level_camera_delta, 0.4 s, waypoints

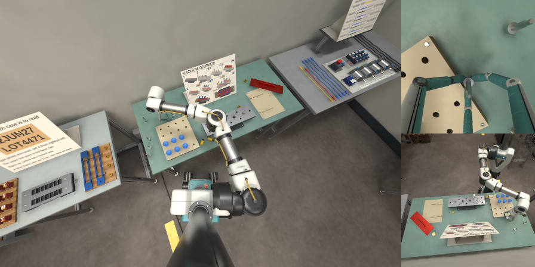R -250 917 475, 0 100 0, 60 0 80, 15, tips 0 -13 198, 13 7 199, -12 7 199. Base. Camera 956, 0 93 36, 100 0 0

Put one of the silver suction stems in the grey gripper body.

R643444509500477500486t500508498i488494496m512493495 B500500500
